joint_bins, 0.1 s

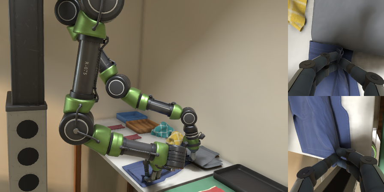R joints 16 -16 93 66 -103 66, 330 -118 845, 2 51 -86, 13 -86 -50, 0, tips 0 -4 145, 12 9 147, -12 8 146. L joints -32 30 48 1 -62 124, 591 -10 844, 15 52 -84, 17 -85 -49, 0, tips 0 13 144, 12 -3 147, -12 -3 146. Torso joints 744. Base. Camera -145 -981 1376, 44 88 -20, 90 -44 6

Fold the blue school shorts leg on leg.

126 126 134 127 129 132 0 128 128 128 128 128 128 128 128 128 129 127 131 130 125 127 1 128 128 128 128 128 128 128 128 128 128 128 128 128
